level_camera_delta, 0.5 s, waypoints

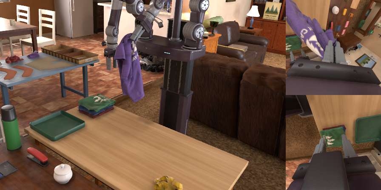R -169 542 1643, 0 100 0, -60 0 -80, 48. L -33 313 1448, -51 76 -40, -43 -63 -65, 8. Base. Camera 1711, 2 40 91, 100 -5 0

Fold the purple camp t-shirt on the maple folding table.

R501501499500500500500 L501501499500500500498 B500500500
